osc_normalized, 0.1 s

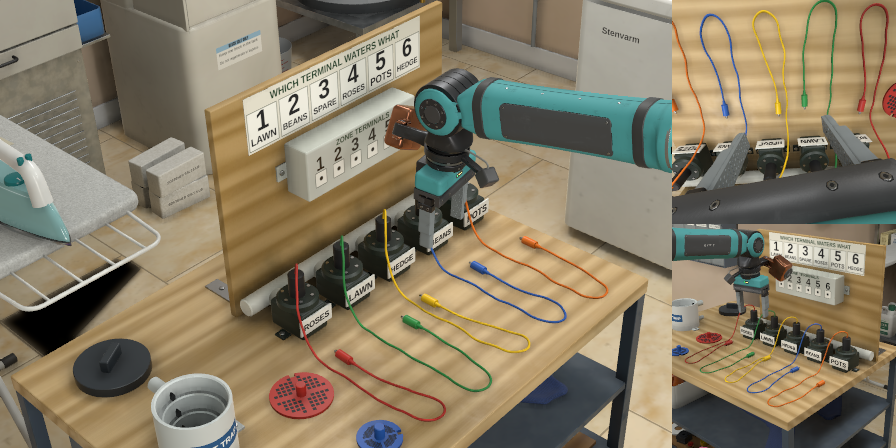R 589 -51 191, 6 -1 -100, 1 100 -1, 86. Camera -120 1182 1144, 50 -67 -55, -82 -57 -5

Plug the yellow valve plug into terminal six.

[-0.018, -0.009, -0.072, -0.005, -0.099, -0.011, -0.29]
